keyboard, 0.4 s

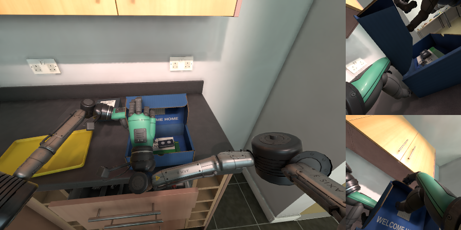R -113 272 386, -11 12 99, -1 -99 12, 53, tips 15 14 124, 24 82 126, 7 83 125, -10 40 66, -21 39 59. L -137 415 462, 49 87 8, -85 50 -19, 59, tips 15 -9 124, 24 -83 125, 6 -84 125, -10 -40 66, -22 -39 59. Base. Head -6 33. Camera 463, 0 60 80, 100 -1 0

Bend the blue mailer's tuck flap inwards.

R> s1 k2 x6 index 0 -1 0 middle 0 -1 0
